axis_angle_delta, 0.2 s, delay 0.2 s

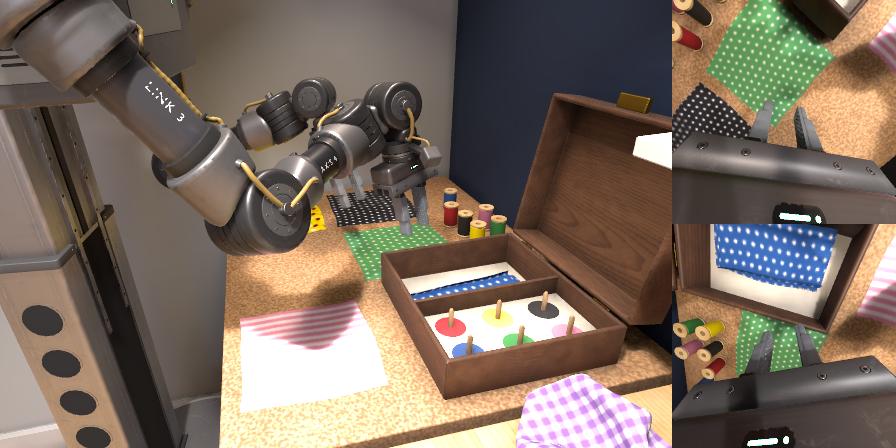R 499 -6 109, 17 -7 -98, -80 -59 -10, 32. L 401 127 110, 29 -18 -94, -80 -59 -13, 31. Camera 346 -706 461, 2 90 -44, 100 -5 -6

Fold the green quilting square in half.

right position: -5.2 1.1 -2.2; rotation: 0.02 0.19 -0.98 16.7
left position: -1.0 3.3 -2.3; rotation: 0.17 0.25 -0.95 16.6
